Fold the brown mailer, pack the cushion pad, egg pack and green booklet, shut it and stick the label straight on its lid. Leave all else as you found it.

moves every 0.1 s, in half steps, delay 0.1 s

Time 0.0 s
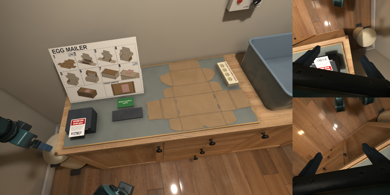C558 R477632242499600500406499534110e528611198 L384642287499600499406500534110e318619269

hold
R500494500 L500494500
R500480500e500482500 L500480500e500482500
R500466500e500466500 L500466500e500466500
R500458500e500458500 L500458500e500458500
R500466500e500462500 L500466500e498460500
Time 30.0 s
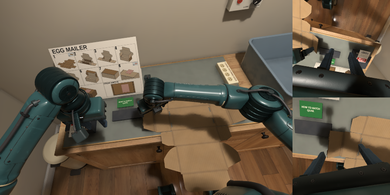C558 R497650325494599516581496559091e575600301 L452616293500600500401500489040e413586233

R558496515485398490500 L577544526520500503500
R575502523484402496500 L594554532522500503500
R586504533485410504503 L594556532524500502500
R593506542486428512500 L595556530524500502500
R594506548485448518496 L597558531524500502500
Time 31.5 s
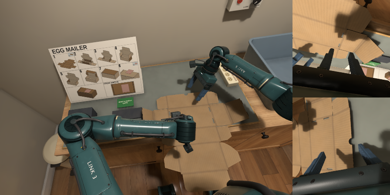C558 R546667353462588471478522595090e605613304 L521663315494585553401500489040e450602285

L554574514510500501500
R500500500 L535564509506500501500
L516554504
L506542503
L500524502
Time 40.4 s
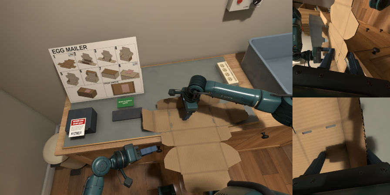C558 R532679336486599501492498600090e607619302 L495668282589532531467594498040e443648190

L515552480501506452500
L540550492502504462500
R500516500504502501500 L572536507501502478500
L596518522
L609502530
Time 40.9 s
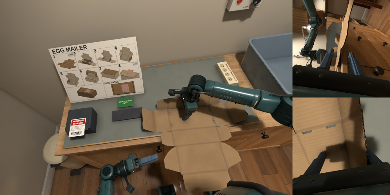C558 R532679336487599500492499600090e607619302 L505679280596500529500600500040e457659193

L608496532498500500500
L579482526488500500500
L536464516474500500500
L504454513458500498500
L496452516448500496500
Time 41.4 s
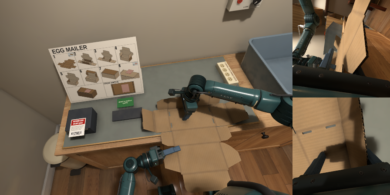C558 R532679336487599500492499600090e607619302 L524674286596503528501599488041e460662198

L496456528442498495500
L496462540440496497500
L495470550438496497500
L494478554438496497500
L494488556438496497500
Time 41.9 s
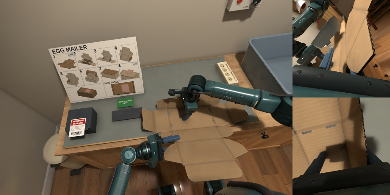C558 R532679336487599500492498600090e607619302 L523665294596514525504579439041e448659211

L495496558438496497500
L494504556437496499500
L495508550437496499500
L493512544437496499500
L496512540440498497500
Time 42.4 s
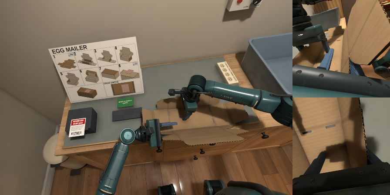C558 R532679336487599501492498600090e607619302 L522664307596524515507534406041e445656229

L496510528458498498500
hold
hold
hold
L498504500488500500493
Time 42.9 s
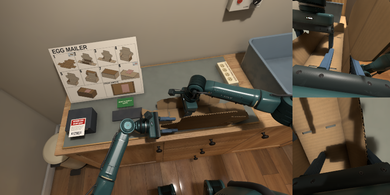C558 R532679336487599500492498600090e607619302 L522666311596526510507511401041e445655234

L499506496478500499500
L499504492484500500500
L500504488494500499493
L500502488
L500502490500500500493
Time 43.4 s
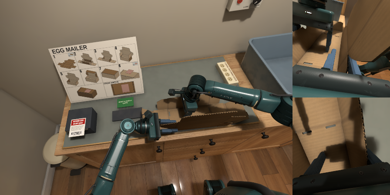C558 R532679336487599500492499600090e607619302 L522666308596526507507500400027e444655234

L499502496498500500500
L498504502496500499493
hold
L497504504500500500495
L499504504500500500500
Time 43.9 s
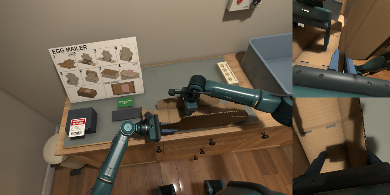C558 R532679336487599501492498600090e607619302 L522666307596526507507498400010e444655233

L499504504500500500497
hold
hold
L498504498498500500497
hold
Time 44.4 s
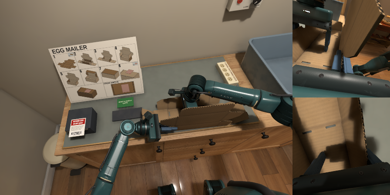C558 R532679336487599500492499600090e607619302 L522666308596526507508499400004e444655233

hold
L499504494496502499504
R499488504504500501495
R503438509
R504388515504502501495
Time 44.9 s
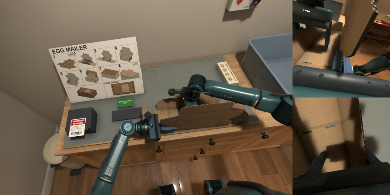C558 R532674337487599501492498600085e608617303 L522666308596526507508500400003e444655233

R506366515504502501495 L501504496
R500368512502500500495
R497370508500498500496
R490372497498498502500 L496504499
R484374483497498504500 L490504500
